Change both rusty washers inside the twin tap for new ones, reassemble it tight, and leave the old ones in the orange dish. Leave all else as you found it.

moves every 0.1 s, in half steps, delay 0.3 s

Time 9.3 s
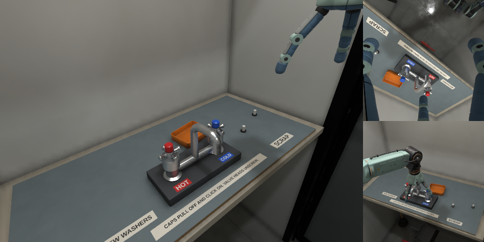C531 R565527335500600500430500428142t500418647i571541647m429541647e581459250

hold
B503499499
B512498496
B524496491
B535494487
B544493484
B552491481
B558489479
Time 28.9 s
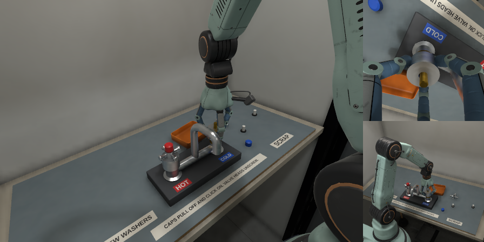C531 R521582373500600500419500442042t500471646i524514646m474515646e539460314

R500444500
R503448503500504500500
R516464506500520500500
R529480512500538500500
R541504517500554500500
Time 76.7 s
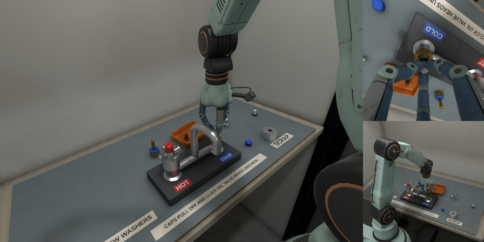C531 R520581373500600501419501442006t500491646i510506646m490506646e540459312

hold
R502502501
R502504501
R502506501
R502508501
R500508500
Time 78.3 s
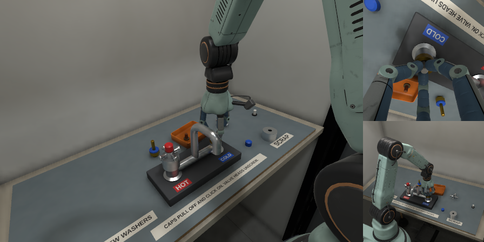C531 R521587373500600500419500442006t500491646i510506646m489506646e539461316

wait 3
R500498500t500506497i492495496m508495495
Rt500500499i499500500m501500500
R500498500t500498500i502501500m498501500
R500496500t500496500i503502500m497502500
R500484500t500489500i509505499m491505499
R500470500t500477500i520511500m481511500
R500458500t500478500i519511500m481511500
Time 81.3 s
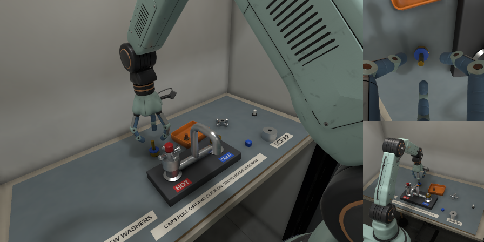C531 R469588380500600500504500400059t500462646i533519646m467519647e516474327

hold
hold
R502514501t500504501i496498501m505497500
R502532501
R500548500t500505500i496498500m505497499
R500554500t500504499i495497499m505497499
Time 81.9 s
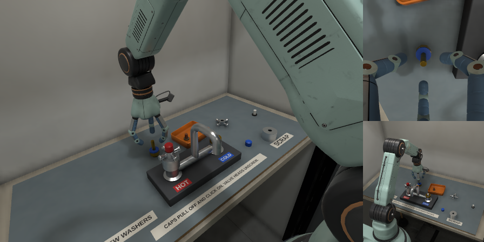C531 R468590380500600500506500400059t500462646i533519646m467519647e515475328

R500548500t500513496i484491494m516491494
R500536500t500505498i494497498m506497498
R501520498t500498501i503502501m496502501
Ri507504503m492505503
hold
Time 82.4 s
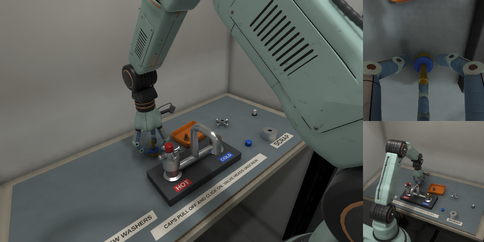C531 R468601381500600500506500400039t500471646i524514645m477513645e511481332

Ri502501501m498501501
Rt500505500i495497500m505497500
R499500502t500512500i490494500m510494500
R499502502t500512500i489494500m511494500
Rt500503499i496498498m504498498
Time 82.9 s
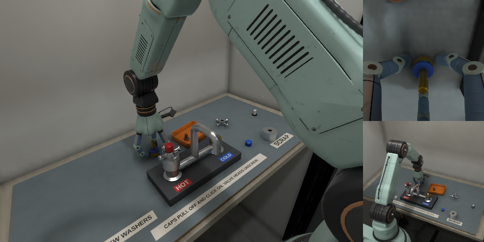C531 R468604380500600500506500400046t500469646i527515647m473516647e510482333

Rt500510494i485491491m515491491
Rt500522487i471483479m529482479
R500498500t500530482i464479471m536479471
R500482500t500529482i465481472
R503462500i465482473
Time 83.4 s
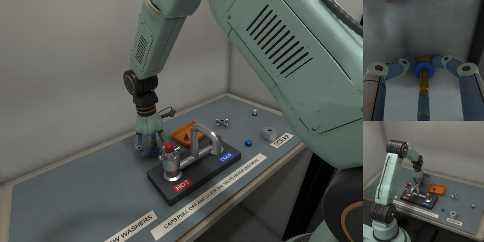C531 R468604381500600500506500400030t500477646i520511646m480512646e510482333

R518436497m535479472
R535418496t500527484m535478472
R555406494
R567404492
R572402490
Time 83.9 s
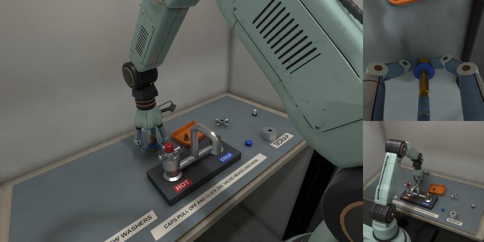C531 R470596380500600500506500400027t500480645i519510645m481512645e514478330

R574400490
R580412489
R586426489
R594452488
R597480488i464483474
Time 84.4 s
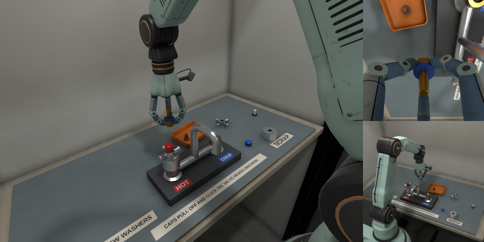C531 R487570378499600501506501400027t500480645i519510645m481512645e530463316

R579502491
R558514494
R544528495
R535540496
R527562496
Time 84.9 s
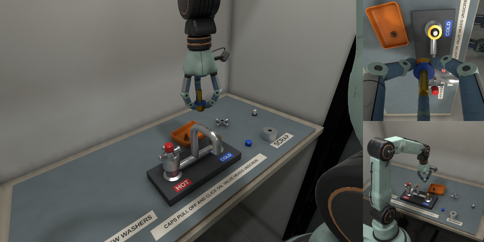C531 R511560375499600501506501400027t500480645i519510645m481512645e542457304

R520578498
R511572499
R504548498
R501524498
hold
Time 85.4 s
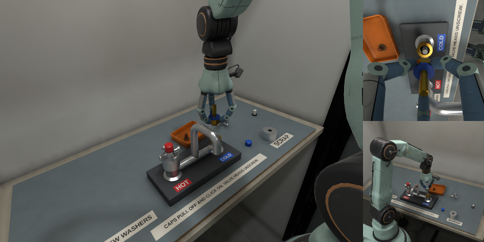C531 R520574374500600500506500400027t500480645i519510645m481512645e541458308

hold
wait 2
R500500500
R500502500
R502506501
R502508501i464484474m535477471
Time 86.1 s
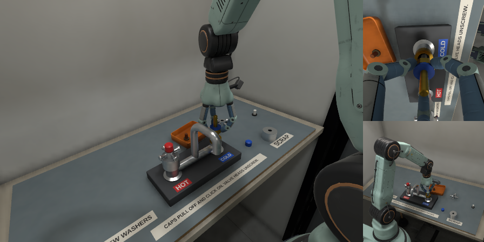C531 R520580374500600500506500400027t500480645i518510645m481512645e540459312

R500510500
R500510500
R500510500
R500512500
R498512499
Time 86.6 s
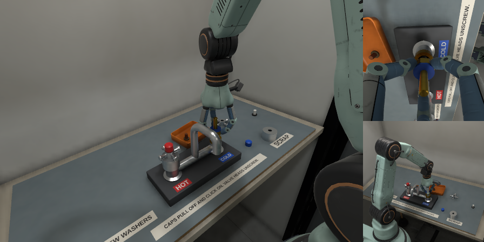C531 R521582374500600500506500400027t500480645i518511645m480511645e540460313

R500510500
R500508500
R500500500i465482474m536479471
hold
hold
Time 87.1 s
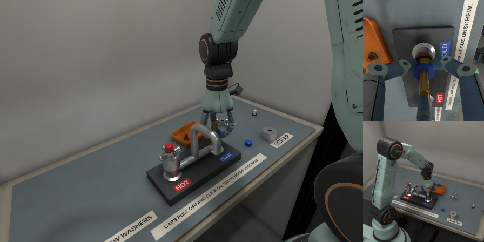C531 R521585374500600500506500400027t500480645i518511645m480511645e539461315

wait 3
R498500499500510500500
R498502499500524500500
R498502499500542500500
R498502499498560499500
R499504502498582499500
R499504502500598500500
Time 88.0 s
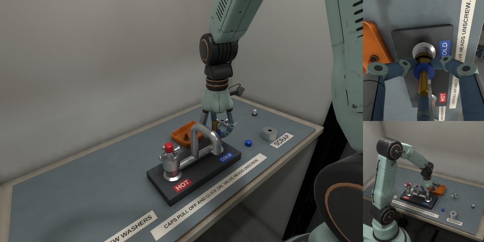C531 R521585374500600500497500400027t500480645i518510645m480511645e539461315

R497504500500604500500
R499504502500606500500
R499504502500604500500
R497504503500604500500
R497504503500606500500
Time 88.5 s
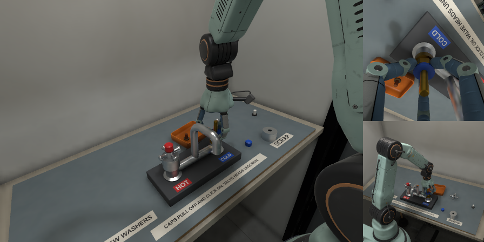C531 R521585373500600500428500430026t500480645i519510645m481511645e539461315

R497504503500604500500
R499504504500604500500
R499504504500606500500i464485474m536478471
R499504504500606500500
R499504504500606500500
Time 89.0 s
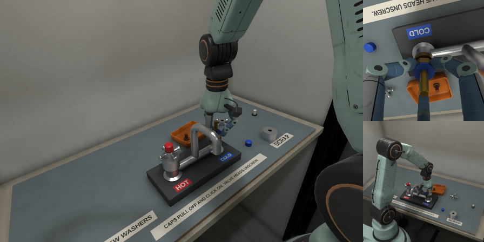C531 R521585373500600500402500520026t500480645i519510645m481512645e539461315

R500502506502604501500
R500502506502606501500
R500502506500606500500
R500502506500606500500
R502502504502604501500
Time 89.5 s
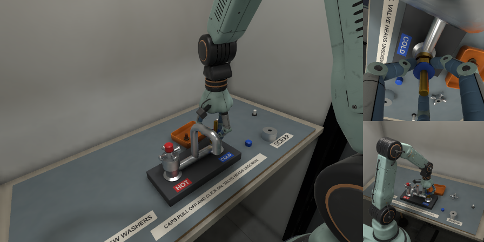C531 R520585373500600500463500593027t500479645i519510645m481511645e539461315

R502502504502604501500
R502502504500604500500
R503502503500604500500
R503502503500604500500
R503500503500606500500
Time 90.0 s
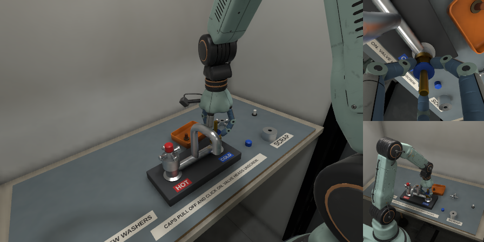C531 R520585373500600500557500582027t500479645i518510645m481511645e539461315

R503500503500606500500
R504502501500604500500
R503502500501606498500
R503500500501606498500
R503500500500606500500
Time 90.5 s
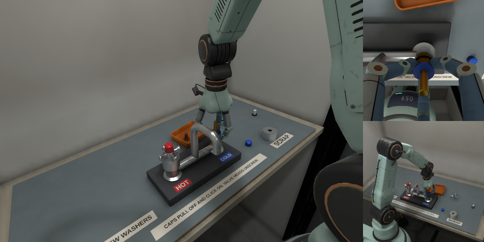C531 R520585374500600500600500499027t500479645i518510645m480511645e539461316

R503502500500596500500
R501500498500562500500
R500500500
hold
hold
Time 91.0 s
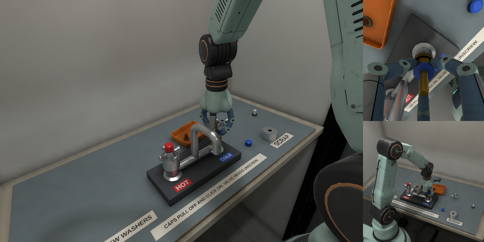C531 R520586374500600500557500418027t500479645i518510645m480511645e539461315

R500502500500498500500t500514494i480492490m520487489
R500502500500496500500t500501500i499500500m501500500
R500502500500492500500t500498500i502501500m499501500
R500502500500484500500t500496500i503502500m497502500
R501502498500452500500t500496500i503501500m497502500
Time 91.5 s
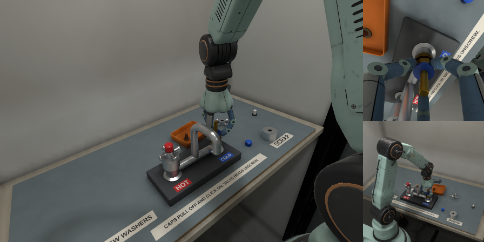C531 R520586374500600500549500413027t500479645i518511645m480511645e539461316

R501500498500416500500t500497500
R500498500500398500500i503501500
R498498499500396500500t500497501i503502501m498501501
R498498499500394500500t500497501i503502501
R500498500500396500500t500497501i503502501
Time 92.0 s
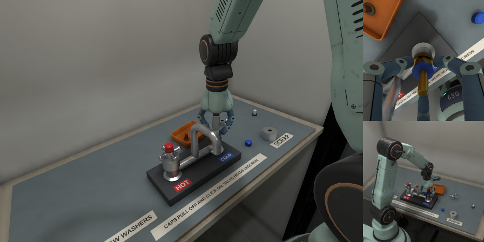C531 R521586374500600500583500444037t500474645i522513645m476514646e539461315

R500498500500398500500m499501500
R500498500500396500500t500498500m499501500
R500498500500394500500
R500498500500394500500t500499500
R500498500500396500500
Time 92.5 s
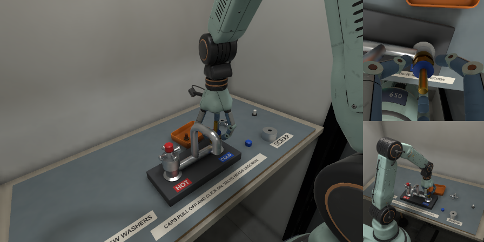C531 R520585373500600500593500537044t500470646i526515646m474515647e539461315

R500498500500398500500
R498500499500396500500
R498500499500394500500
R500500500500396500500
R502500501500396500500
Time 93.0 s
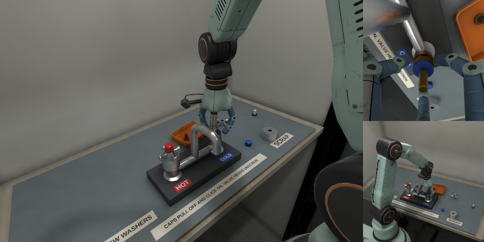C531 R520584373500600500519500598045t500469646i526515646m474515647e539460315

R500500500500394500500
R500500500500394500500
R500500500500396500500
R500500500500396500500
R500500500500396500500
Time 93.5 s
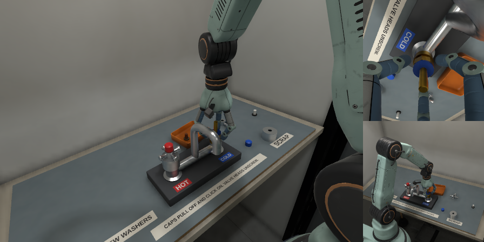C531 R520585373500600500429500570045t500469646i526515646m474515647e539460315

R500500500500394500500
R500500500500394500500
R500500500500398500500
R500500500500420500500
R500500500500444500500
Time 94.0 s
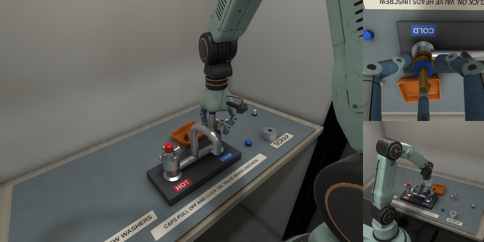C531 R520585373500600500402500479045t500469646i526515646m474515647e539460315

R500500500500470500500
hold
hold
R500500500500504500500t500505500i495497500m505497500
R500500500500506500500t500511500i490494500m510494500
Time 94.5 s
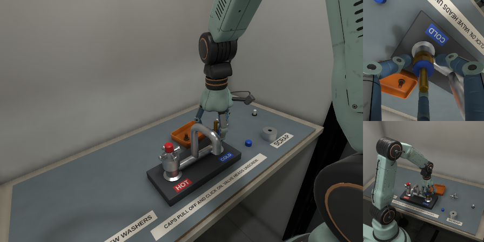C531 R520585373500600500428500431045t500469646i526515646m474515647e539460315

Rt500511500i490494500m510494500
R501500498500506500500t500506500i496498500m504497500
R501500498500528500500t500509496i487493493m513492493
R500502500500554500500t500520489i474485482m527484482
R500502500500578500500t500530480i463479469m537478468
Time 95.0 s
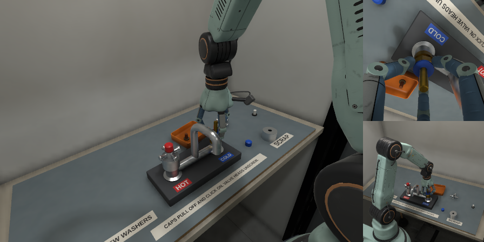C531 R520584373500600500425500433031t500477647i520512648m480512648e539460315

R501500498500596500500t500530481
R501498498500602500500t500529482m536480471
R500498497500604500500
R498498499500602500500t500528483
R498498499500604500500
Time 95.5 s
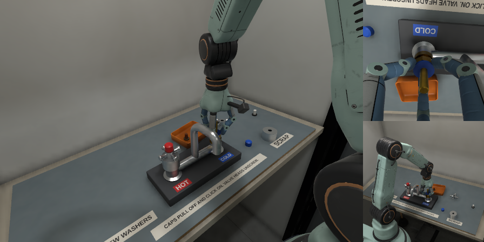C531 R520585373500600500400500493027t500479645i519511646m481510646e539461315

R498498499500606500500
R498498499500602500500
R498498499499602502500
R500498500499604502500
R500498500500604500500
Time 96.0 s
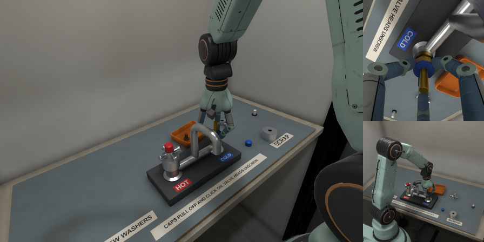C531 R521585373500600500439500579027t500479645i519511646m481510646e539460315

R498498499500602500500
R500498500500604500500
R500498500500604500500i465478470m536481471
R499498502500604500500
R499498502500604500500
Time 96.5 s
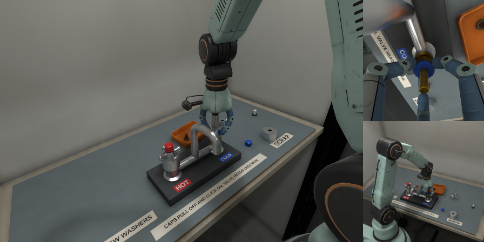C531 R521585373500600500531500595027t500479645i519511646m481510646e539461315

R500498500500604500500
R500498500500604500500
R500498500500604500500
R500498500500604500500
R502498501501604498500
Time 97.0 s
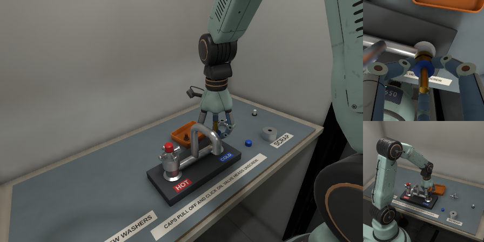C531 R520585373500600499596500528027t500479645i519510646m482511645e539461315

R502498501501606498500
R502498501500604500500
R502498501500596500500
R502498501500560500500
hold
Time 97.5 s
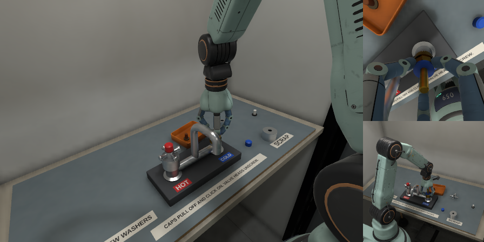C531 R520585373500600500576500435027t500478645i519510646m482511645e539461315

hold
hold
R503498500500496500500t500515493i479488488m520489489
R503498500500494500500t500499500i499500500m501500500
R502498501500494500500t500498500i502501500m499501500
R500498500500486500500t500497500i503502500m497502500
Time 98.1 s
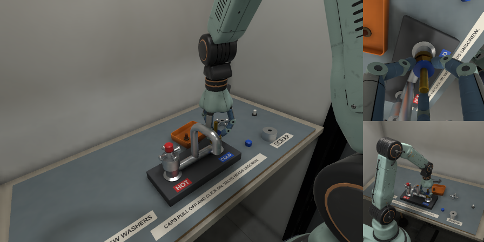C531 R520585373500600500548500412027t500479645i519511646m482511645e539461315

R500500500500450500500t500494500i506503500m495504500
R501500498500414500500t500493501i507503500m494504500
R500500500500398500500t500496501i504502500
R500500500500396500500m498501500
R500500500500396500500
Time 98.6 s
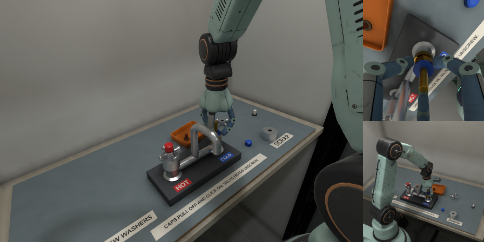C531 R520585373500600500564500423036t500474646i523513646m477513646e539461315

R500500500500396500500
R500500500500396500500
R500500500500396500500t500499500
R500500500500394500500
R500500500500396500500
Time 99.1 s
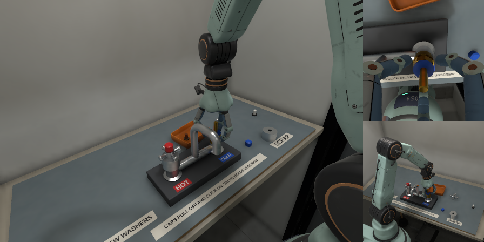C531 R520585373500600500600500510045t500470647i527515646m473516646e539461315

R500500500500396500500
R500500500500396500500
R500500500500394500500
R500500500500396500500
R500500500500398500500
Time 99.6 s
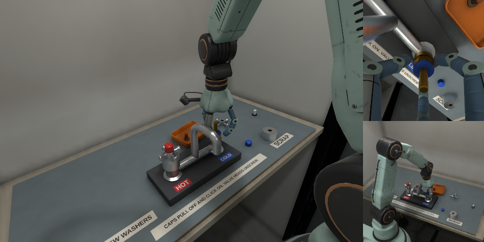C531 R520585373500600500547500588046t500469647i527515646m473516646e539461315

R500500500500396500500
R500500500500394500500
R500500500500396500500
R500500500500396500500
R500500500500396500500
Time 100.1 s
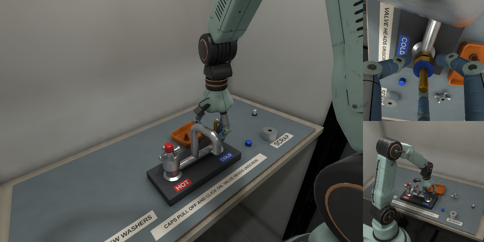C531 R520585373500600500452500588046t500469647i527515646m473516646e539460315

R500500500500396500500
R500500500500396500500
R500500500500394500500
R500500500501402498500
R500500500501420498500
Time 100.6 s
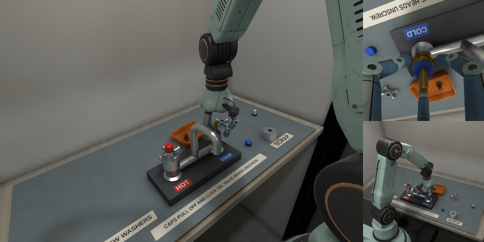C531 R520585373500600500400500509046t500469647i527515646m473516646e539460315

R500500500500444500500
R500500500500472500500
R500500500500492500500
hold
hold
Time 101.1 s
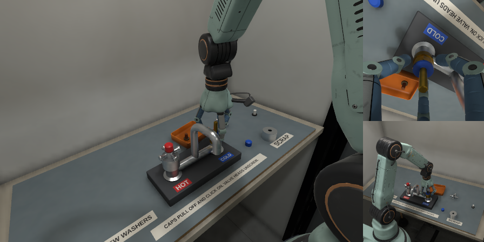C531 R520585373500600500425500434046t500469647i527515646m473516646e539461315

R500500500500502500500t500512500i490495500m510494500
R500500500500504500500
R500500500500504500500t500512500i490494500m510494500
R500500500500506500500t500504497i495497497m506497497
R500500500500528500500t500515492i482489489m519489489
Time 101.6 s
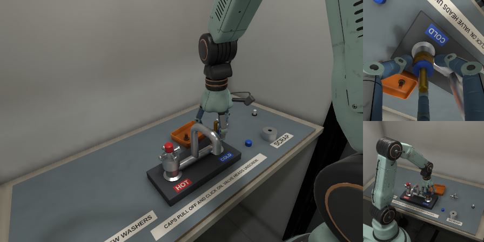C531 R520585373500600500427500432035t500475647i523513647m477513647e539461315

R500500500500554500500t500526484i470483477m530481477
R500498500500578500500t500529482i466481473m534479473
R500498500500596500500t500529482i466481474m533479473
R500498500500602500500t500530481i465480472m534478471
R500496500500602500500m534477472
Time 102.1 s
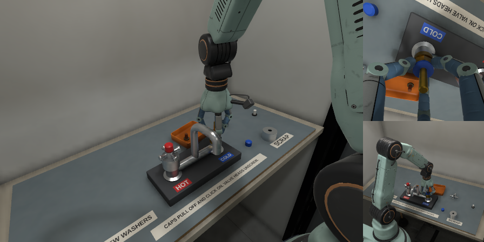C531 R520585373500600500410500457027t500478646i519511645m482512646e539461315

R501496498500604500500
R501496498500604500500
R500496500500604500500
R500496500500606500500
R500496500500604500500
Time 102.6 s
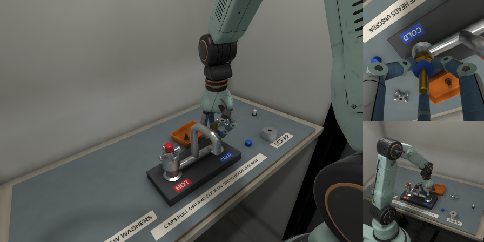C531 R520585373500600500413500549027t500479645i518511645m482512645e539461315

R500496500500604500500
R500496500500604500500
R500496500500604500500
R500496500499604502500
R500496500499604502500i466479473m533476472
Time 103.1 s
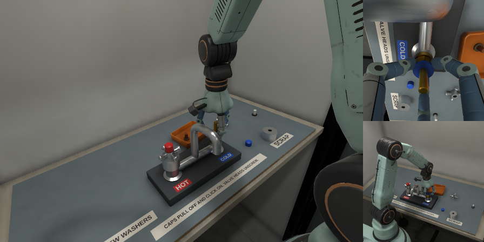C531 R520585373500600500492500600027t500479645i518511645m482512645e539461315

R500496500500604500500
R500496500500604500500
R498496499500602500500
R498496499500602500500
R500496500500606500500
